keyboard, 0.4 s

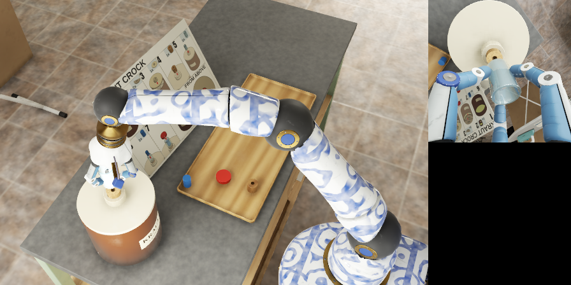R -256 913 603, -22 97 4, -95 -23 23, 31, tips 0 -23 145, 22 13 145, -19 12 145. Base. Camera 2068, -1 80 60, 100 2 0

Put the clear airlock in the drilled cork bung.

> f15 w1 k1 j1 x15
